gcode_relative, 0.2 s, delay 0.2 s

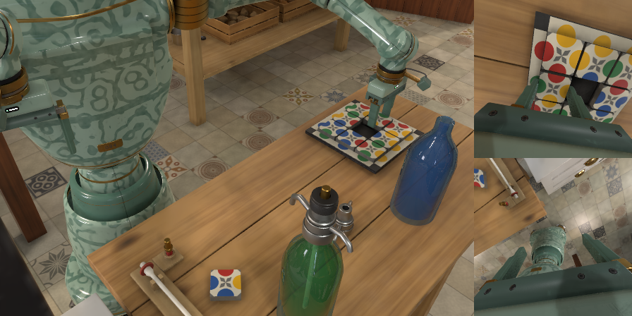R 385 -145 1007, 0 0 -100, 0 -100 0, 110. L 338 676 789, 0 0 -100, 28 -96 0, 55. Base. Camera 1016 -83 1465, -68 33 -65, 45 89 -1

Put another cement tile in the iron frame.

T2 G91 G1 X0.0 Y0.0 Z0.0 A0.0 B0.0 C0.0 S72.3
